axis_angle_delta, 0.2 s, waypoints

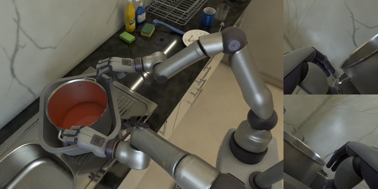R 710 -197 189, 71 22 -67, 62 27 74, 29, tips 17 28 137, 25 74 138, 6 74 138, -14 75 134. L 705 96 189, 73 1 -69, -69 6 -72, 38, tips 22 -20 137, 25 -74 138, 6 -75 138, -14 -75 134. Camera 399 344 905, 14 -57 -81, -97 -25 0

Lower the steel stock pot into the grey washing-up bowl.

right position: -2.2 -0.8 1.9; rotation: 0.16 0.95 0.27 0.2; gripper: 3.0; thumb: 0.0 -0.1 0.0; index: 0.0 0.0 0.0; middle: 0.0 0.1 -0.1; ring: 0.0 0.1 0.0
left position: -2.2 1.1 1.8; rotation: -0.01 0.00 -1.00 3.7; gripper: 3.1; thumb: -0.5 -0.7 0.0; index: 0.0 0.0 0.0; middle: 0.0 0.0 0.0; ring: 0.0 0.0 0.0
